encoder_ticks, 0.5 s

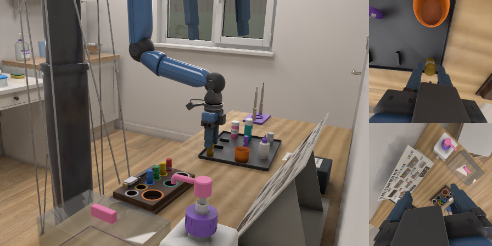R joints -11 60 58 0 -109 33, 732 -84 483, 15 3 -99, -36 -93 -8, 94. L joints 20 -6 85 0 -80 0, 370 320 58, 0 0 -100, 34 -94 0, 38. Torso joints 845. Base. Camera 1193 -606 517, -69 66 -30, 68 73 4
1918,2729,2708,2049,808,2422,94,2272,1985,3018,2046,1140,2048,38,845,0,0,2048

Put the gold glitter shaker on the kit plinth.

1918,2729,2707,2049,808,2422,94,2272,1990,2993,2046,1161,2049,20,845,0,0,2048
